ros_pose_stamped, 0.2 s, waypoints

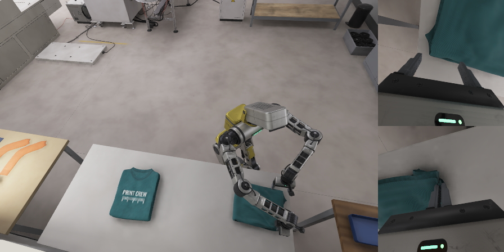R 597 -225 34, 4 -4 -100, 71 -71 6, 4. L 441 -53 88, 9 -2 -100, -70 -71 -5, 90. Base. Camera 493 -719 1391, -52 28 -81, 55 83 -6
right_pose: {position: {x: 0.5970, y: -0.2247, z: 0.0335}, orientation: {x: 0.924, y: 0.382, z: 0.008, w: 0.028}}
right_gripper: {position: 0.0041}
left_pose: {position: {x: 0.4414, y: -0.0532, z: 0.0881}, orientation: {x: -0.923, y: 0.382, z: -0.044, w: 0.009}}
left_gripper: {position: 0.0901}
base: {forward: 0.0000, left: 0.0000, turn_left: 0.000}

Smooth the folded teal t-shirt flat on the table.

right_pose: {position: {x: 0.5910, y: -0.2322, z: 0.0338}, orientation: {x: 0.924, y: 0.382, z: 0.008, w: 0.027}}
right_gripper: {position: 0.0000}
